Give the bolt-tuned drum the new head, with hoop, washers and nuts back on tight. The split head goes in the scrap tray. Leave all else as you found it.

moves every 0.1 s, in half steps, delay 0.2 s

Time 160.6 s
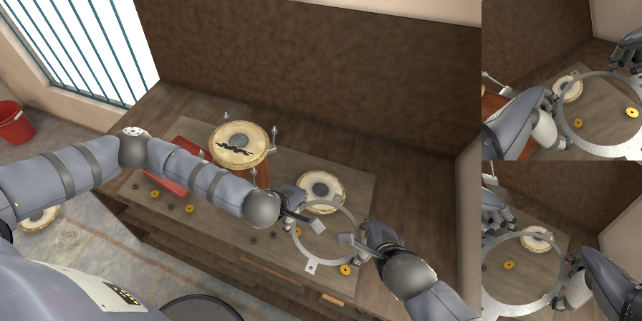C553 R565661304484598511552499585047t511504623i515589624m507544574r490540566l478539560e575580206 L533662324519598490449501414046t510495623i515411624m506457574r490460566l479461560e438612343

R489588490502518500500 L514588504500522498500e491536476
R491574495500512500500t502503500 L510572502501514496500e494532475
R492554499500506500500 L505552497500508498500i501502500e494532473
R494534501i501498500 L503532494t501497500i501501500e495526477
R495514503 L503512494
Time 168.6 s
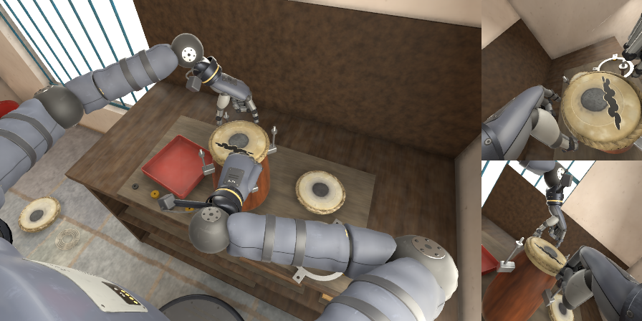C553 R497630340517585550526447581000t521544580i517548625m506544574r490540566l478538560e562603277 L495630383500599489400500497060t515504624i515402625m506457574r490460566l479461559e398594363

R500500498
hold
hold
hold
R499500506 L501498496
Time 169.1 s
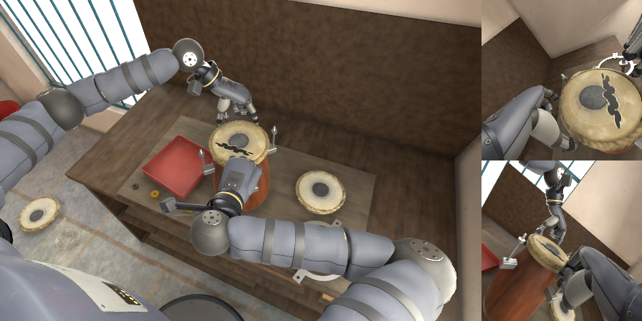C553 R497632340517585550526447581000t521544580i517548625m506544574r490540566l478538560e562604276 L495632383500599489400500497060t515504624i515402625m506457574r490460566l479461559e398595362

R498500510 L501498494
R498498512 L499498492502500500500
R498498512 L499500492
R500500510 L499500492
R501500508 L499500494
R501500508i500501500 L501500494
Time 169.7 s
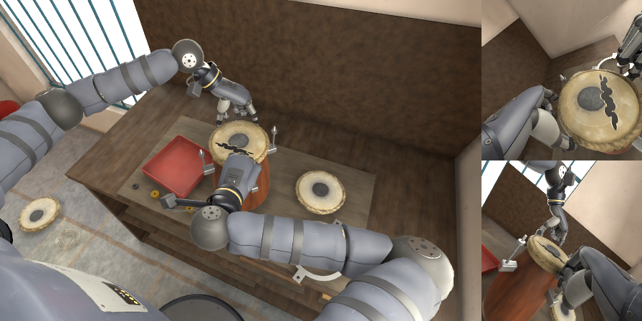C553 R497632342517585550526447581000t521544580i517548624m506544574r490540566l478538560e561604277 L495632382500600490400500497060t515504624i515402625m506457574r490460566l479461559e397595362

R499498506i499503501 L501500494
R499492504i499505502 L501492494
R500484502i499507503 L501484494t503500500
R500472502i499508503 L501470494t504500500
R500462502502500500500e502478510 L501462494
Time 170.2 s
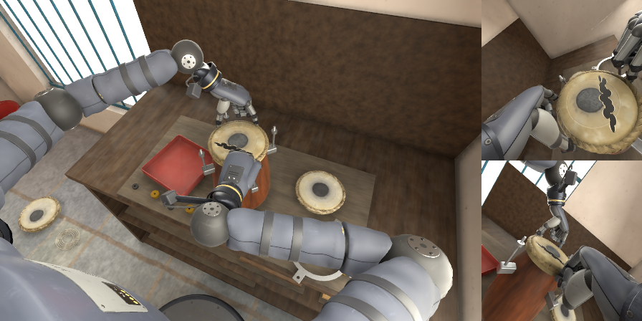C553 R497631343517585550526447581000t521544580i518542622m506544574r490540566l478538560e561604278 L495632381500600490400500497061t513505624i514402625m506457574r490460566l479461559e397595362

R500458502i498508503 L503458494t505499501i502500501
R500462502i498509503 L503462494t506499501
R499474504i498510503 L503476496t506498501
Ri498510503 Lt505497501
Ri498511503 L501498494t503492502i501506502m500500499r500500499
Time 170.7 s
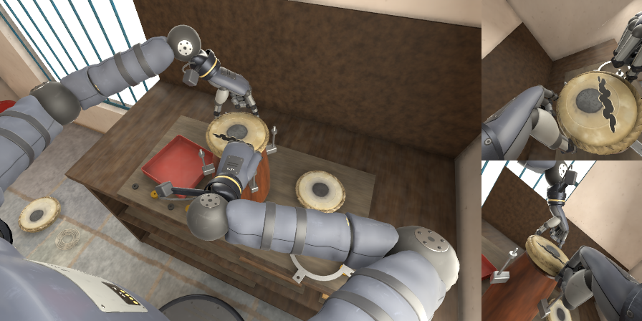C553 R497622343516585550526447581000t521544580i518544623m506544574r490540566l478538560e561599279 L495622381500600490400500497063t512506624i514400625m506457574r490460566l479461559e398591363

Lt502488502i501511502m500500497r500500497l500500497
R495496503 L499498494t503486502i501513503l501500497
R480486511 L480488501m500500497r500500497
R460474522500498500500 L458476510498498500500t506487502i502506501m500500497r500500497l501499498
R438468533500496500500i498511503e452486561 L434468522498496500500m500500497l500500498e445482502
